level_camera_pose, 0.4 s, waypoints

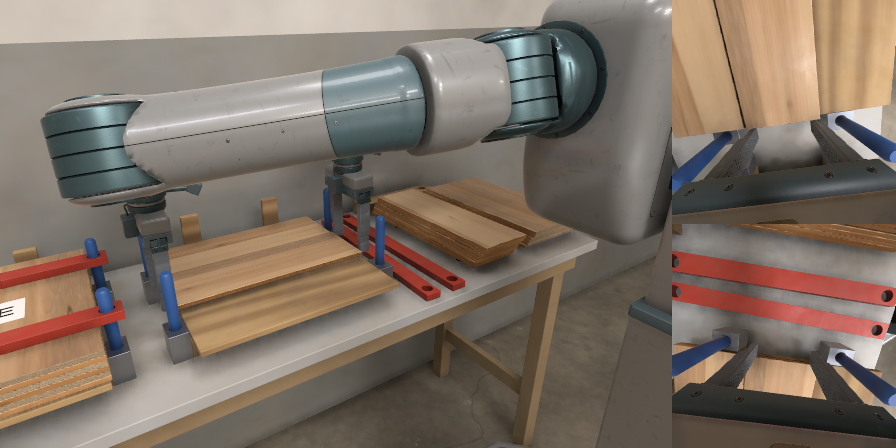R 23 451 975, 2 100 1, 51 0 -86, 96. L -340 450 757, -2 100 -2, 52 -1 -86, 97. Base. Camera 524, -1 39 92, 100 2 0
R506613494502600501551500414096 L415613439498600498552499414097 B500500500

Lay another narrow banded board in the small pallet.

R504614493500600500551500414095 L416614441500600500551500414096
